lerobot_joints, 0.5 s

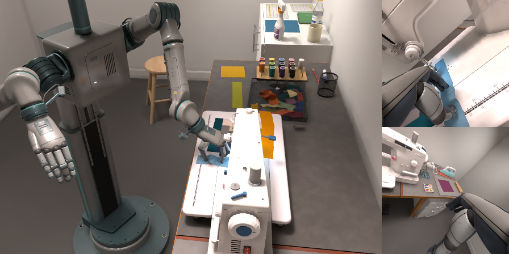R joints 149 101 61 120 -71 -108 68, 449 -418 1085, 0 0 -100, 97 -26 0, 93, tips 15 -10 122, 21 103 119, 4 105 123, -13 105 119, -28 101 98. L joints 125 -8 25 90 -71 -49 131, 598 55 845, 1 0 -100, -86 -52 0, 42, tips 15 -18 121, 21 -74 123, 4 -75 123, -13 -70 119, -28 -72 107. Torso joints 787. Camera 1177 -759 1709, -52 62 -58, 78 62 -4
{"right_j1.pos": 148.6, "right_j2.pos": 101.0, "right_j3.pos": 60.8, "right_j4.pos": 120.4, "right_j5.pos": -70.8, "right_j6.pos": -108.5, "right_j7.pos": 67.7, "right_grip.pos": 100, "right_thumb_x.pos": 14.9, "right_thumb_y.pos": -9.7, "right_thumb_z.pos": 122.0, "right_index_x.pos": 21.3, "right_index_y.pos": 103.4, "right_index_z.pos": 119.1, "right_middle_x.pos": 4.0, "right_middle_y.pos": 105.1, "right_middle_z.pos": 122.9, "right_ring_x.pos": -12.5, "right_ring_y.pos": 105.4, "right_ring_z.pos": 119.5, "right_little_x.pos": -28.4, "right_little_y.pos": 101.5, "right_little_z.pos": 98.4, "left_j1.pos": 125.1, "left_j2.pos": -8.1, "left_j3.pos": 24.5, "left_j4.pos": 90.2, "left_j5.pos": -70.5, "left_j6.pos": -49.4, "left_j7.pos": 131.0, "left_grip.pos": 45, "left_thumb_x.pos": 14.9, "left_thumb_y.pos": -17.6, "left_thumb_z.pos": 121.5, "left_index_x.pos": 21.0, "left_index_y.pos": -74.3, "left_index_z.pos": 122.7, "left_middle_x.pos": 4.0, "left_middle_y.pos": -75.3, "left_middle_z.pos": 122.7, "left_ring_x.pos": -12.9, "left_ring_y.pos": -70.3, "left_ring_z.pos": 119.0, "left_little_x.pos": -27.9, "left_little_y.pos": -72.0, "left_little_z.pos": 107.5, "t1.pos": 786.6}

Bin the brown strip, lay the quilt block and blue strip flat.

{"right_j1.pos": 148.5, "right_j2.pos": 100.8, "right_j3.pos": 60.7, "right_j4.pos": 120.2, "right_j5.pos": -70.8, "right_j6.pos": -108.3, "right_j7.pos": 67.7, "right_grip.pos": 100, "right_thumb_x.pos": 14.8, "right_thumb_y.pos": -9.7, "right_thumb_z.pos": 122.0, "right_index_x.pos": 21.3, "right_index_y.pos": 103.4, "right_index_z.pos": 119.1, "right_middle_x.pos": 3.9, "right_middle_y.pos": 105.1, "right_middle_z.pos": 122.9, "right_ring_x.pos": -12.6, "right_ring_y.pos": 105.3, "right_ring_z.pos": 119.5, "right_little_x.pos": -28.4, "right_little_y.pos": 101.5, "right_little_z.pos": 98.4, "left_j1.pos": 127.8, "left_j2.pos": -4.0, "left_j3.pos": 28.5, "left_j4.pos": 92.6, "left_j5.pos": -63.0, "left_j6.pos": -50.9, "left_j7.pos": 123.6, "left_grip.pos": 64, "left_thumb_x.pos": 14.9, "left_thumb_y.pos": -9.7, "left_thumb_z.pos": 121.9, "left_index_x.pos": 21.0, "left_index_y.pos": -85.2, "left_index_z.pos": 122.7, "left_middle_x.pos": 4.1, "left_middle_y.pos": -85.6, "left_middle_z.pos": 122.6, "left_ring_x.pos": -12.3, "left_ring_y.pos": -81.1, "left_ring_z.pos": 120.0, "left_little_x.pos": -27.9, "left_little_y.pos": -86.3, "left_little_z.pos": 105.5, "t1.pos": 786.5}
